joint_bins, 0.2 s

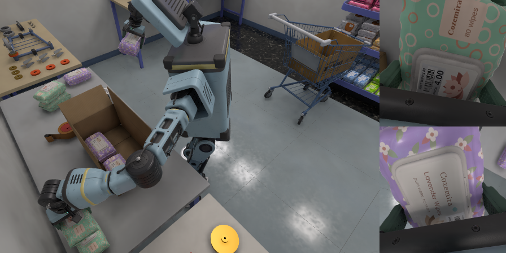R joints 101 57 -70 114 86 -100 -35, 445 -287 427, 30 0 -95, 95 0 30, 97. L joints 73 82 -77 68 91 -77 -55, 361 687 203, 1 1 -100, 64 77 1, 95. Torso joints 515. Base. Camera -146 945 1098, 13 -67 -73, -98 -19 -1

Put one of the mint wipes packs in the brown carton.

128 128 128 128 128 128 128 215 145 134 144 140 120 96 134 212 128 128 128 128
